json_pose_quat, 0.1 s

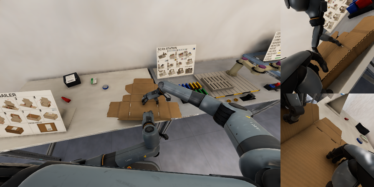R 577 -52 17, 2 2 -100, -4 100 2, 96, tips 18 -10 122, 29 106 123, 6 107 124, -18 107 121. L 407 -27 48, 24 15 -96, -97 3 -24, 24, tips 17 -18 107, 27 -74 109, 6 -44 75, -13 -40 67. Base. Head 4 50. Camera 125 5 665, 65 4 -76, 6 -100 0
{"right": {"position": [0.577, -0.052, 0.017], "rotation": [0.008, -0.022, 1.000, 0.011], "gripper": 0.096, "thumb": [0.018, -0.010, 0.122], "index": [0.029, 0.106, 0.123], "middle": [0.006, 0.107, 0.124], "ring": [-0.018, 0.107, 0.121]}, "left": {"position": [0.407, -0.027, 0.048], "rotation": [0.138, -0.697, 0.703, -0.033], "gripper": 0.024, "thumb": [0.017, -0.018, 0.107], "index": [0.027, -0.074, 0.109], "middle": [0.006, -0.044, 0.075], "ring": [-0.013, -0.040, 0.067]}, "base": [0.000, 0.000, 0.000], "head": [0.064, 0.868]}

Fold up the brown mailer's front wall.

{"right": {"position": [0.574, -0.055, 0.005], "rotation": [0.000, -0.023, 1.000, -0.003], "gripper": 0.084, "thumb": [0.018, -0.008, 0.122], "index": [0.029, 0.106, 0.124], "middle": [0.006, 0.101, 0.127]}, "left": {"position": [0.389, -0.028, 0.038], "rotation": [0.144, -0.697, 0.702, -0.039], "gripper": 0.025, "thumb": [0.017, -0.019, 0.108], "ring": [-0.013, -0.041, 0.067]}}
